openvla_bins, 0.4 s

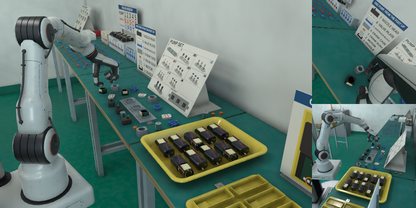R -260 -102 1505, 4 91 41, 72 -31 62, 23, tips 24 35 154, 24 98 157, 9 62 105, -14 57 94, -30 55 85. Base. Camera 585, -2 -91 -42

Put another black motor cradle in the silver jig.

119 128 143 127 106 119 43 128 128 128 128 128 128 128 128 128 128 128 128 128 128 128 128 128 128
